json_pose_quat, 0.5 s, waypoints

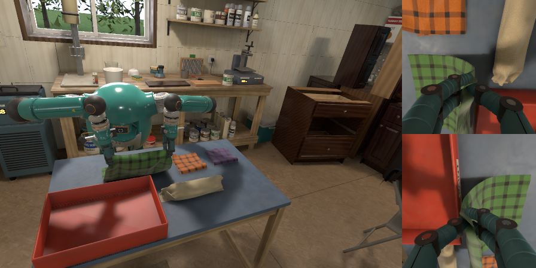R 539 -95 153, 3 14 -99, -100 -3 -4, 0, tips 0 -6 146, 12 2 146, -12 4 148. L 532 147 146, 3 -3 -100, 100 2 3, 0, tips 0 4 145, 12 -2 147, -12 -2 147. Base. Camera 1330 -113 689, -79 40 -46, 40 91 11
{"right": {"position": [0.539, -0.095, 0.153], "rotation": [0.061, -0.716, 0.694, 0.037], "gripper": 0.000, "thumb": [0.000, -0.006, 0.146], "index": [0.012, 0.002, 0.146], "middle": [-0.012, 0.004, 0.148]}, "left": {"position": [0.532, 0.147, 0.146], "rotation": [0.023, 0.700, 0.714, -0.002], "gripper": 0.000, "thumb": [0.000, 0.004, 0.145], "index": [0.012, -0.002, 0.147], "middle": [-0.012, -0.002, 0.147]}, "base": [0.000, 0.000, 0.000]}

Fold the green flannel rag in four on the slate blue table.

{"right": {"position": [0.525, -0.099, 0.136], "rotation": [0.071, -0.717, 0.693, 0.022], "thumb": [0.000, 0.018, 0.132], "index": [0.012, -0.017, 0.136], "middle": [-0.012, -0.017, 0.136]}, "left": {"position": [0.518, 0.144, 0.131], "rotation": [0.037, 0.700, 0.713, 0.014], "thumb": [0.000, -0.017, 0.132], "index": [0.012, 0.017, 0.136], "middle": [-0.012, 0.017, 0.136]}}
